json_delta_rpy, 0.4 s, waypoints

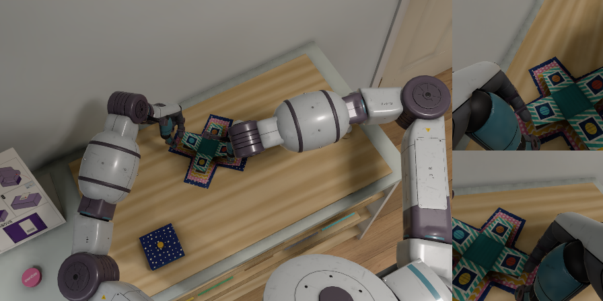R 707 -33 87, -4 32 -95, 73 -64 -25, 11, tips 22 36 154, 23 80 155, 9 54 93. L 839 98 87, -33 5 -94, -64 72 26, 12, tips 22 -35 154, 23 -81 155, 9 -54 93. Base. Camera 124 154 1342, 43 -12 -90, -44 -89 -9

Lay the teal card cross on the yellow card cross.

{"right": {"position": {"x": 0.9, "y": 0.8, "z": -24.5}, "grip": 0.10, "thumb": {"thumb_x": 0.1, "thumb_y": -0.1, "thumb_z": 0.0}, "index": {"index_x": -0.1, "index_y": 0.2, "index_z": -0.1}, "middle": {"middle_x": -0.1, "middle_y": 0.0, "middle_z": 0.5}}, "left": {"position": {"x": 0.7, "y": 1.0, "z": -24.5}, "rotation": {"roll": 0.0, "pitch": 0.1, "yaw": 0.0}, "thumb": {"thumb_x": -0.5, "thumb_y": 0.8, "thumb_z": -0.6}, "index": {"index_x": 0.0, "index_y": 1.0, "index_z": 1.0}, "middle": {"middle_x": 0.0, "middle_y": 0.1, "middle_z": 0.0}}}
